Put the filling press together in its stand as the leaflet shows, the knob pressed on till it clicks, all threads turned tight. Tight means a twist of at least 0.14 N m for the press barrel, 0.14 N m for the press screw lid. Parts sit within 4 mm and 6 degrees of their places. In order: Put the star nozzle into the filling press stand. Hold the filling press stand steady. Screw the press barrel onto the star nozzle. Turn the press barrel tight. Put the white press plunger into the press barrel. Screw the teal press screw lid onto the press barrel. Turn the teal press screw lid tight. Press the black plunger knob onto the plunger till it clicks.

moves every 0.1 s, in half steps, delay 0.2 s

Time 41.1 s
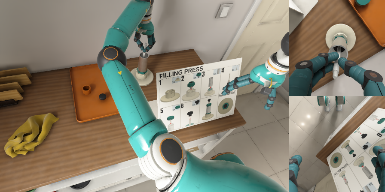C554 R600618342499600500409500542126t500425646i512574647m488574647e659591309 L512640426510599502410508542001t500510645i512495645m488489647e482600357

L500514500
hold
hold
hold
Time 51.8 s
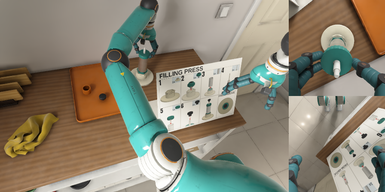C554 R600618342499600500409500542126t500425646i512574647m488574647e659591310 L513647427502600500404502528050t500534645i512468647m488468647e485605359

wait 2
L500504500
L500508500500506500500
L498506499500530500500
L498504499498556499500
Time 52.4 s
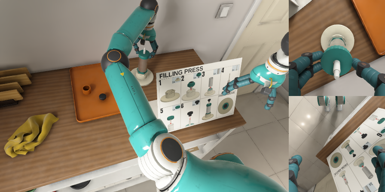C554 R600618342499600500409500542126t500425646i512574647m488574647e659591310 L513647427502600500404502528050t500534645i512468647m488468647e484605359

L500504500498576499500
L500506500500584500500
L500506500500586500500
L498504499498588499500
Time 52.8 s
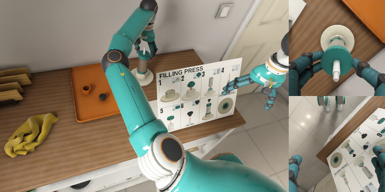C554 R600618341499600500409500542126t500425646i512574647m488574647e659591310 L512648427502600499421502561050t500534645i512468647m488468647e485605360

L498504499498588499500
L498504499498588499500
L498504499498590499500
L498504501500588500500
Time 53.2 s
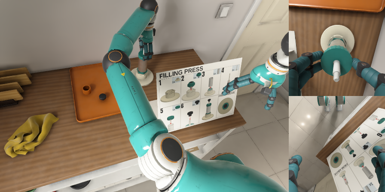C554 R600618341499600500409500542126t500425646i512574647m488574647e659591310 L512648427501600499466502594050t500534645i512468647m488468647e485606360

L498502501500586500500
L498502501498588499500
L500504500498590499500
L500504500500588500500
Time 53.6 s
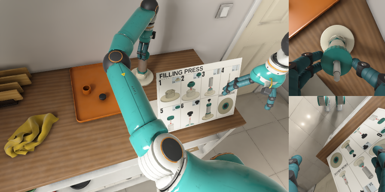C554 R600618341499600500409500542126t500425646i512574647m488574647e659591310 L512648427500600499538501593050t500534645i512468647m488468647e486606360

L498504501499588502500
L498502501499588502500
L498504501498588499500
L498504501498588499500
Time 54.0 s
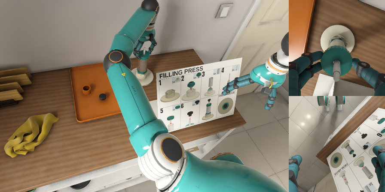C554 R600618341499600500409500542126t500425646i512574647m488574647e659591310 L512648427499600499587501549050t500534645i512468647m488468647e486606360

L499504502500588500500
L499504502500586500500
L499504502500586500500
L499504502499588502500
